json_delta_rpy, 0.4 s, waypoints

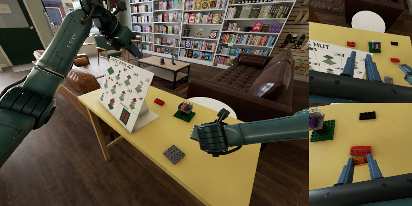R 463 -200 67, 63 -32 -71, -45 -89 1, 30. L 640 84 342, 50 -50 -71, -72 -70 -1, 22. Base. Camera 118 2 453, 84 2 -55, 3 -100 0

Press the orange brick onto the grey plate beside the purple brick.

{"right": {"position": {"x": 54.9, "y": 8.6, "z": 29.8}, "rotation": {"roll": 0.3, "pitch": 0.3, "yaw": 24.8}, "grip": 0.00}, "left": {"position": {"x": 0.1, "y": 0.3, "z": -0.2}}}
